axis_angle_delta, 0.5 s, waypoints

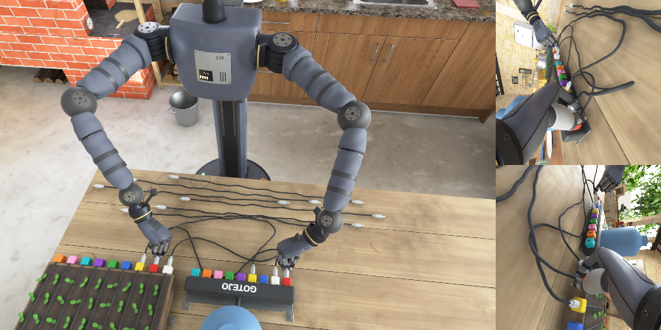R 661 -97 45, 55 -11 -83, 18 98 0, 0, tips 15 38 126, 17 54 126, 6 45 63, -10 43 56, -22 42 51. L 642 326 45, 53 2 -85, -4 100 0, 0, tips 17 -39 125, 18 -54 127, 6 -45 63, -10 -43 56, -22 -41 51. Base. Camera 971 242 990, -61 -8 -79, -14 99 1

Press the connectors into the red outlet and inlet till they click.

right position: -0.7 -0.1 2.4; rotation: 0.05 -0.14 -0.99 1.0; gripper: 1.2; thumb: 0.1 -1.0 -0.1; index: -0.2 1.2 0.0; middle: 0.0 -0.1 0.9; ring: 0.0 -0.2 0.8; little: 0.0 -0.2 0.7
left position: -0.8 0.2 3.0; rotation: -0.47 -0.16 0.87 2.3; gripper: 1.1; thumb: -0.3 1.2 -0.1; index: -0.3 -1.2 -0.1; middle: 0.0 0.2 1.1; ring: 0.0 0.2 0.8; little: 0.0 0.2 0.8
base: 0.0 0.0 0.0
